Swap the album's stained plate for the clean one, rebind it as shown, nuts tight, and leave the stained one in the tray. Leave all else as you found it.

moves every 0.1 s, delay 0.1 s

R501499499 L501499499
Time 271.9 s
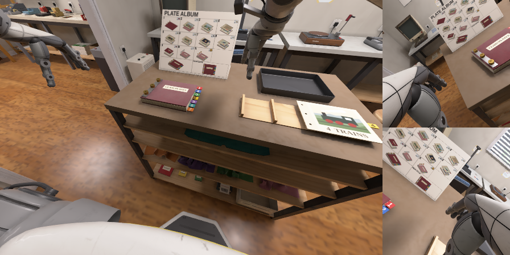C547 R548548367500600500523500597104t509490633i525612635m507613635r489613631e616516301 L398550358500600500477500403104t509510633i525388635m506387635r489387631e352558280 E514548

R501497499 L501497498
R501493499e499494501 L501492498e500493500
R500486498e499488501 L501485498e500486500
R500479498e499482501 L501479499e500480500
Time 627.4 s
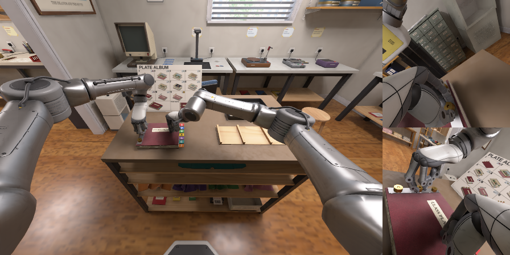C542 R473619378482598500436488576000t522548587i518553635m507547580r489544572e582571334 L434617377502600501503499600012t516465634i525436635m507436635r489453560e399544328 E500542

L500499500500485502500t500501500e501501501
L500498499500458501500i499499500m500499500
L500498499500443500500t500501500i499500500m500499500e475496487
L499499500499439499500t500502500i500499500m500498500
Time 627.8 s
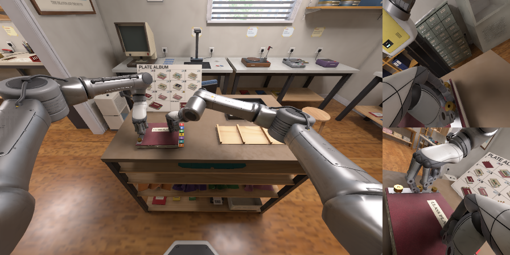C542 R473618378481598500436488576000t522548587i518553635m507547580r489544572e582571334 L435616377500600501483499598016t516466634i526434636m507435635r489453560e398543327 E500542

L499499500499438499500t499505500i500494500m500493500r500501502e462491475
L499499499500439499500t499508500i500489499m500490500r500502505
L499498499500440499500r500503507
L499498499500443499500t500503500i500495500r500502507e465480465
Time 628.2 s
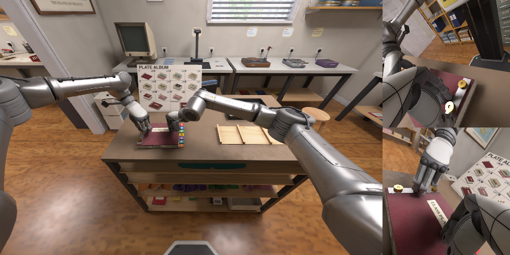C542 R473619378482598500436488576000t522548587i518553635m507547580r489544572e582571334 L435616377499600500414499551026t515471634i525429635m507429635r489454562e383539317 E500542

L499498499501449499500r500501506
L500499499501457499500
L501500499501464499500i500501500e491478483
L501500500501469499500
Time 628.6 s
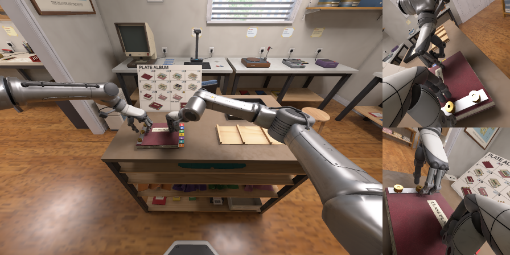C542 R473619378482598500436488576000t522548587i518553635m507547580r489544572e582571334 L434616377499600499403499474034t514474634i525424635m507424635r489457571e372531305 E500542

L501499500501472499500e506469494
L501500499501474500500
L501499499501477500500e520463503
L502499498500482500500e504488498
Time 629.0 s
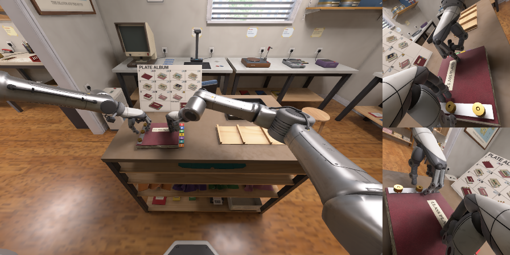C542 R473619378482598500436488576000t522548587i518553635m507547580r489544572e582571334 L434616377500600500421499438034t515474634i525424635m507424635r489456571e374518302 E500542

L502500497500486500500
L500501498501486500500
L500500499501486499500
L500500500501482499500
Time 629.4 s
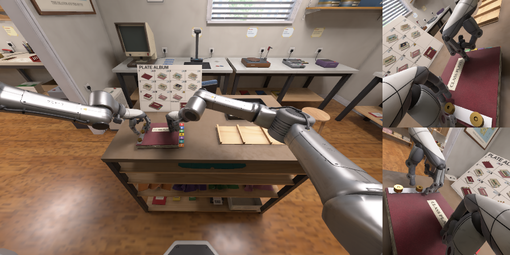C542 R473619378482598500436488576000t522548587i518554635m507547580r489544572e582571334 L435616377499600500437499423034t515474634i525424635m507424635r489456571e372518300 E500542

L500500500500472500500
L500500500500460500500
L501500500501451500500e503519512
L502500500501445500500t500499500i500502500m500502500
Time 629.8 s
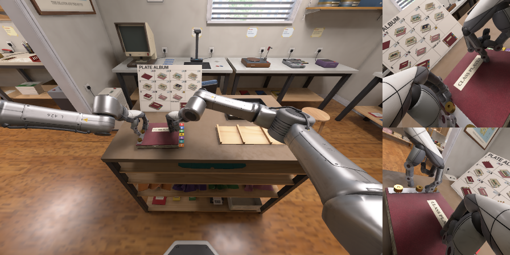C542 R473619378482598500436488576000t522548587i518554635m507547580r489544572e582571334 L434616377500600499477499403034t515474634i525424635m507424635r489456571e367529297 E500542

L502500500500441500500t501496500i500505500m500505500e527507534
L502501500500439501500
L502501500499439502500i500505500m500505500e545501543
Ri498512502 L502502499499439502500t500497500i500505500m500505500
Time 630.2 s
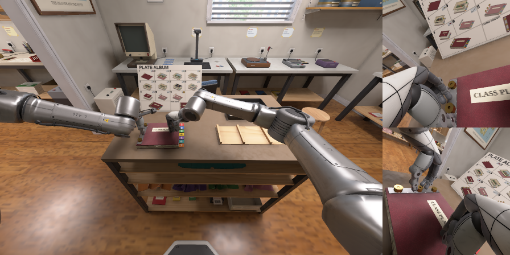C542 R473619378482598500436488576000t522548587i518554635m507547580r489544572e582571334 L434616377502600501558500418026t515471634i525429635m507429635r489456571e375533309 E500542

L501501499499439502500i500505500m500505500e547504536
L501501498498446502500t500497500i500505500m500505500
L502500498498468501500t500497500i500505500m500505500
L502500498498488501500t501497500i500505500m500505500
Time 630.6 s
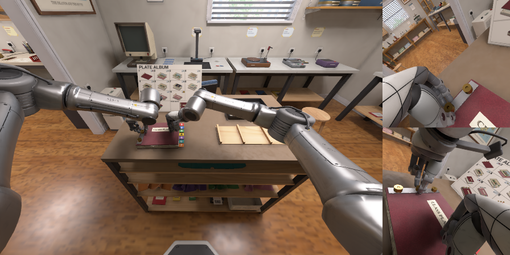C542 R473618378481598500436488576000t522548587i518553635m507547580r489544572e582571334 L434616377501600502599499484018t515468634i525435635m507434635r489456571e391534322 E500542

L501500499t501496501i500505500m499500500
Li500500499m500499499
L501500500499508500500t500497499i500503499m500504498
Ri498513502 L500500500500529500500t500494498i499505498m500507498r500500498
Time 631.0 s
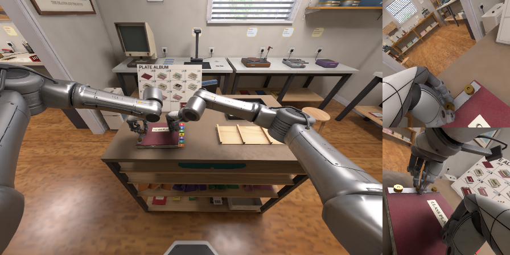C542 R473618378482598500436488576000t522548587i518553635m507547580r489544572e582571334 L435616377500600500599500487015t516466635i526436636m507434636r489456571e394535324 E500542

L500499499500549500500t500494497r500500497e470494479
L500499499500558500500t500493498r500500497
L500499499500560500500t500492498r500500497e459496466
L500499499501561499500t500491497i499505498m500506497r500500497
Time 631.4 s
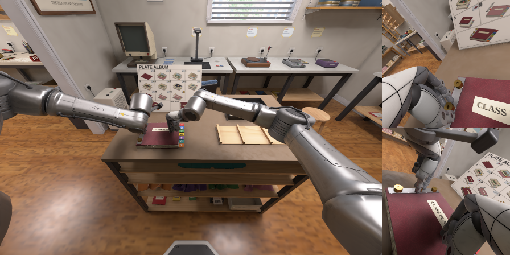C542 R473618378482598500436488576000t522548587i518553635m507547580r489544572e582571334 L434617377499600499569500428013t516466634i526438635m507436636r489456568e384533316 E500542

L501499499501561499500t501490497r500500497e462497461
L500499499500560499500t500490497r500500497
L500498499500557499500t500490497r500499497e480490473
L500499499500552498500t500490497r500499497
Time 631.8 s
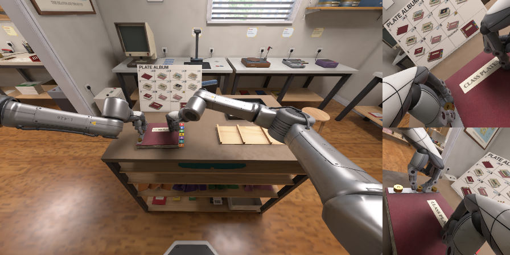C542 R473619378482598500436488576000t522548587i518553635m507547580r489544572e582571334 L435617377498600499491499400012t516465634i526438635m507436635r489456564e369532302 E500542

L500499499500544498500t500490497
L500498500500531498500t500491497r500499498e511475503
L501498500500521499500t500491497m499507497
L501498500500516499500t500491497r499499499
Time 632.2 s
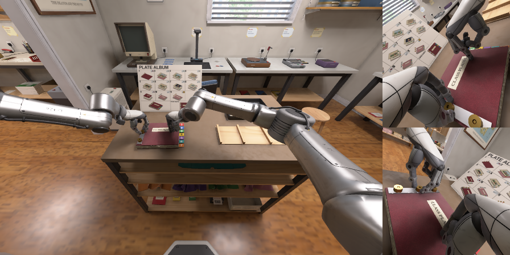C542 R473618378482598500436488576000t522548587i518553635m507547580r489544572e582571334 L435617377500600500439500421012t516465634i526438635m507436635r489455561e369524298 E500542

L500498500500515500500t500491498r499499499
L499498501500516501500t500491498m500506498e520480513
L500498501500518501500t500491498
Ri498513502 L501499499500520500500t500491497i498507498
